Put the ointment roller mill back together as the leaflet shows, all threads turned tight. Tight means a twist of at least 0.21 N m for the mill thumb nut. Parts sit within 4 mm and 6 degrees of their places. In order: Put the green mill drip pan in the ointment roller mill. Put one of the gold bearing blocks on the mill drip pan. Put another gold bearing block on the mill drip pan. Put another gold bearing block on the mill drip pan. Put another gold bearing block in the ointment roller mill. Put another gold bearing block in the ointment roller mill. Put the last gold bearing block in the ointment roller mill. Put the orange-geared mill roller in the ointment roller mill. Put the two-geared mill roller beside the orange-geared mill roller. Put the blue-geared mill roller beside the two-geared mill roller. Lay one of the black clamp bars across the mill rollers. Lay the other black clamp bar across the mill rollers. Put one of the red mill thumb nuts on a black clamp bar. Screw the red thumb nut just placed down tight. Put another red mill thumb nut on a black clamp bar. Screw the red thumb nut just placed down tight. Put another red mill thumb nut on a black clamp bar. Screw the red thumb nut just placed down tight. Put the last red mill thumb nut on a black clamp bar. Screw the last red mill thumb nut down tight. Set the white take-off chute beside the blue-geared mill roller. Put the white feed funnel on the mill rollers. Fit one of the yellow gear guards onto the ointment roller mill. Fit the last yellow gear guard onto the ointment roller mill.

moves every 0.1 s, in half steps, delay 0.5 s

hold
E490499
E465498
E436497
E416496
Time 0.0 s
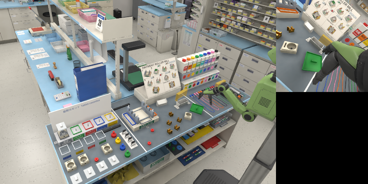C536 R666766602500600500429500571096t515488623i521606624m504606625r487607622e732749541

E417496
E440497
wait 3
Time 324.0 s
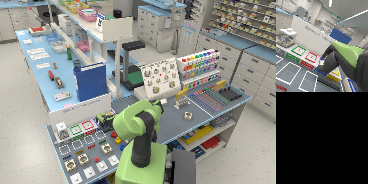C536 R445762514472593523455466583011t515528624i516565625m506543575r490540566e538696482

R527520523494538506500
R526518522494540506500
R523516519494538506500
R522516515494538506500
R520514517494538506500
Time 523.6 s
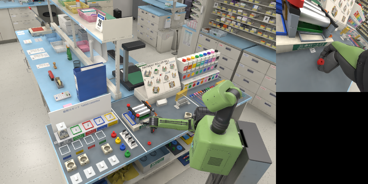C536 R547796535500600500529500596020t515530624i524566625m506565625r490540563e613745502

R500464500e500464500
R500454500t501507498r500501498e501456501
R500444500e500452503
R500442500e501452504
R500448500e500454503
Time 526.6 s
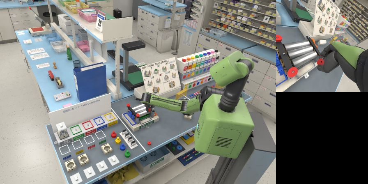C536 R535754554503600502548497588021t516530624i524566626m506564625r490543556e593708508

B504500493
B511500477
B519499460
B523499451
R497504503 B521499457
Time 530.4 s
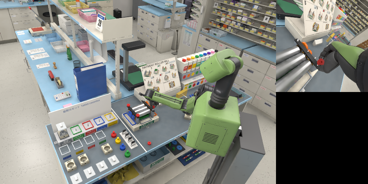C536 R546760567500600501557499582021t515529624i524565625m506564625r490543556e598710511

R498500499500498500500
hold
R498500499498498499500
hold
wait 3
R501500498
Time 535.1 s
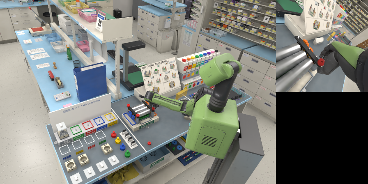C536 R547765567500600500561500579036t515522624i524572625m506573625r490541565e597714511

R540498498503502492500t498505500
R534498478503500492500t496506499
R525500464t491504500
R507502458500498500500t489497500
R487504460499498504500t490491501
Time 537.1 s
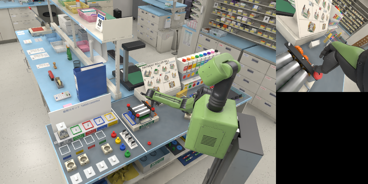C536 R553764574505600504564494577030t528528623i524572625m506573625r490541566e599712514

R466504522t497468506
R483504525t501464506
R499502522501500498500t508462506
R517502508504502495500t510461505
R527504491505502494500t513464503
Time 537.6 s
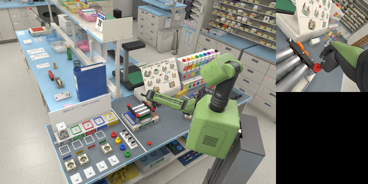C536 R551764570502600501563498578014t507543618i524572625m506573625r490541566e598713512

R530506470504502495500t515467501
R523508457502502497500t512469499
R504510452500500500500t505469499
R485512453498498503500t500467499
R470512467496496505500t494462500
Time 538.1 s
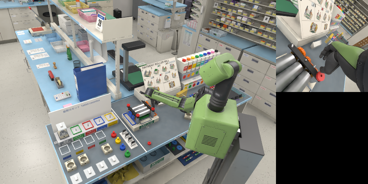C536 R551763577504600502562495578033t511525624i524572625m506573625r490541566e596711515

R460510480494496505500t491456501
R462510494495496504500t488455502
R480508510497496500500t484472499
R503496530501498498500t494515501
R524500534502500497500t499526502
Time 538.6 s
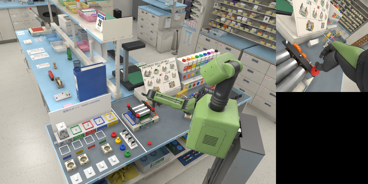C536 R553763572504600503564495577022t528535621i524572625m506573625r490541566e599712513

R535500520504502495500t499526501
R534500498503502492500t499515499
R529498475503500492500t494513499
R525500461t490508499
R510502457500498500500t488500500
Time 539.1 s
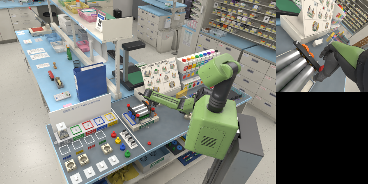C536 R547765574502600501562498578057t515501624i524572625m506573625r490541566e593712513

R490504460498498503500t487492501
R470504477496498505500t492488501
R457504497495498506500t496487501
R461504518495498506500t501488501
R474500531t507491502
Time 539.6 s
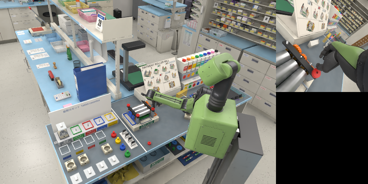C536 R555764572505600503563494577024t517533622i524572625m506573625r490541566e600712513

R498500536500500500500t511498502
R517500533502502497500t511504501
R531500519504502495500t509509500
R537498501505502494500t505513500
R535500481505500494500t499514499
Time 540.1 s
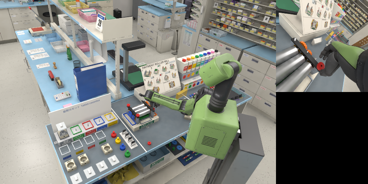C536 R547765571501600500562499578044t505513623i524572625m506573625r490541566e594713512

R527500465t495512499
R512502459t491507500
R492504458498498503500t489497501
R472506474496498505500t487489503
R460506490495496506500t487482504
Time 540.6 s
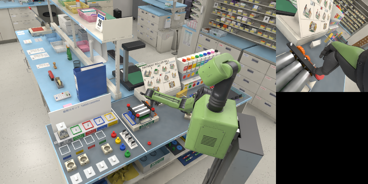C536 R552764575504600503563495577038t528519624i524572625m506573625r490541566e598711514

R465504496t491475505
R475504493498498503500t497468506
Rt500462506
Rt505457507
Rt508453506
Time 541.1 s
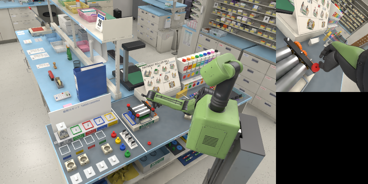C536 R552764570503600502563497577015t514543619i524572625m506573625r490541566e599713512

Rt513454504
R493502500t514482500
R503502502t504512501
R510500500500500500500t500522501
R503500492500496500500t499520500
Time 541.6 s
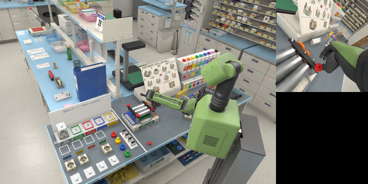C536 R549765569501600501562499578041t504517624i524572625m506573625r490541566e596713512

R489500484498490499500t499511499
R485500486495482496500t500506499
R488500493495478494500t500503500
R494500498495484496500t500501500
R498500499498494499500
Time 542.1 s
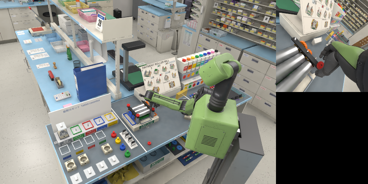C536 R548765569501600501561499579042t515516625i524572625m506573625r490541566e597714511

hold
Rt500503500i500495500m500496500
Rt500511500i500488500m500489500
Rt500511500i500488500m500489500
Rt500511500i500494500m500489500
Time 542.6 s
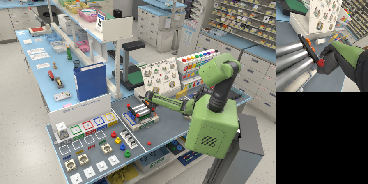C536 R546765567505600498551500586036t515521624i524572625m506573625r490541566e597714511

Rt500503499i499496499m500498499
Rt502516494i498491496m500494496r500500498
Rt503527489i497486494m500489493r500500497
Rt503525491m500489495
Rt503525491i497485495m500488495r500500497
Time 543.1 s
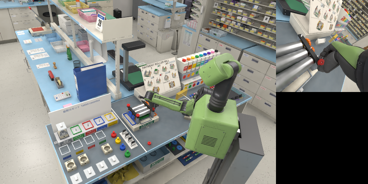C536 R546765567504600498551500586022t515528625i525564626m506565626r490541566e597714511

Rr500500497
hold
R500498500503508502500r500500497
R501498498504516505500
R501498498504522508500
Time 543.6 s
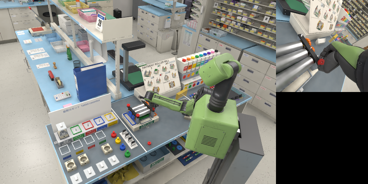C536 R546765567504600498551500586019t515530624i524563625m506564625r490541563e597714511

R501498498506528509500t503520493i498487496m499490496r500501497
R501498498504532508500
R501498498502534504500
R500498500499532502500t504521493m500490497r500501499
R500500500497532500500
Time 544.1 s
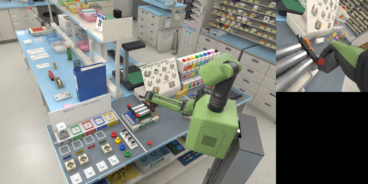C536 R546765567501600500559500581019t514530624i524563625m507564625r490541559e597714511

R498498499496534499500
R498498499495534496500t504522492r500501500
R497500500495532496500t503524491i498486495m499489495
R497500500497532498500t503525491i498485495
R498498499500532497500
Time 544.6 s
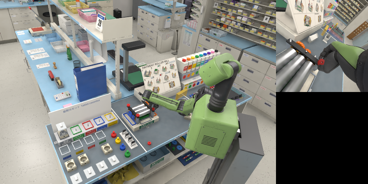C536 R546765567497600501580501560019t515529624i524563626m506564625r490542556e590713511

R498498499501532498500t504528489i497484495m500487495
R500498497506532499500t504529488i496484494m500487494
R500498497510532500500
R500498497512526501500m500486494
R500498497509520502500
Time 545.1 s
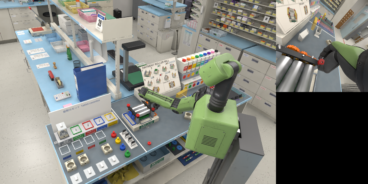C536 R546765567500600498593501536018t515530624i525563625m505564625r490543556e581711512

R500498497504512501500
hold
hold
hold
hold
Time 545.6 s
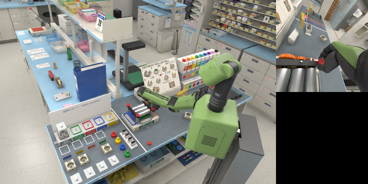C536 R546765567500600505600499510018t516530624i524563626m505564625r490543556e575708513

Rt501515496i499491498m500493498
Rt499500500i500499500m500499500
Rt500499500i500502500m500501500
Rt500498500i499503500m500503500
Rt500497499i499503499m500504499
Rt500493500i499508499m500508500r500499502
R500500500t499493500i500508499m501508500r500498506
Rt499495501i500505500m501504501r500497507
Ri500501500r500498507
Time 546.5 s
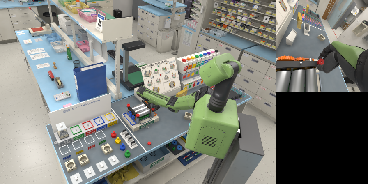C536 R546765567500600506600499506022t516528624i525565626m505565625r490543556e574708513

Rt499500500i500499500
Ri500499500m500499500r500500503
Ri500499500
hold
hold
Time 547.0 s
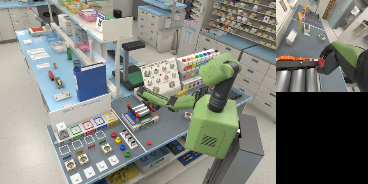C536 R546765567500600506600499506037t516521624i524574625m506574625r490541561e574707513

R500500500497492500500
R500500500493484500500
R502500501490476500500
R500498503490470500500
R500498500492466501500
R500500500496464502500
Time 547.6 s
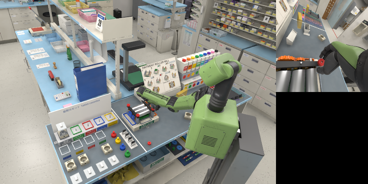C536 R546765567500600506600499507036t515521624i524572625m506572625r490540566e574707513

R500502500500464503500
R501500498503464502500
R500500497505464504500
R500500497505466504500
R498500499506466502500
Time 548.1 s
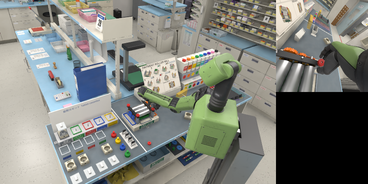C536 R546765567500600498594501535036t515521624i524572625m506572625r490540566e580710512

R500500500504464501500
R498500499500466497500
R498500503496470495500
R499500524498482496500
R502500544500494497500
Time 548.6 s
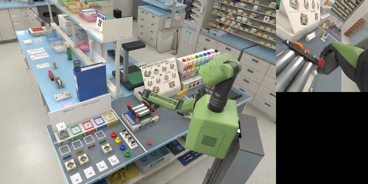C536 R546765567497600502577501563036t515521624i524572625m506572625r490540566e592714511

R508500546500500497500
R519500535501502496500t500503500
R532500517503502492500
R541498499503502492500t499506500
R537498478505502494500t496506499
